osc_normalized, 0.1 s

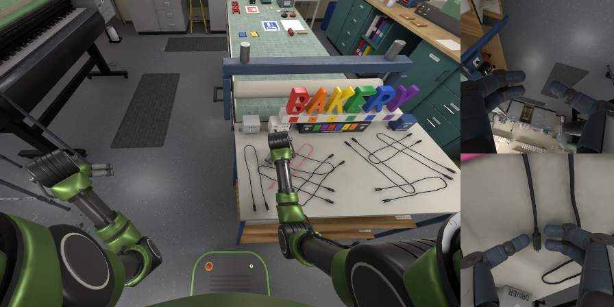R 596 -216 3, 5 7 -100, -78 63 0, 18, tips 0 -18 129, 12 17 130, -12 17 130. L 425 483 164, 48 -11 -87, -11 98 -19, 31, tips 0 25 130, 12 -24 131, -12 -24 131. Base. Head 0 55. Camera 105 1 750, 57 0 -82, 0 -100 0

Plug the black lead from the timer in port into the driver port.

[-0.001, -0.003, 0.009, 0.000, 0.000, 0.000, 0.69, 0.000, 0.000, 0.000, 0.000, 0.000, 0.000, 0.000, 0.000, 0.000, 0.000, 0.000, 0.000, 0.000, 0.000, 0.000, 0.50, 0.000, 0.000, 0.000, 0.000, 0.000, 0.000, 0.000, 0.000, 0.000, 0.000, 0.000, 0.000, 0.000, 0.000]
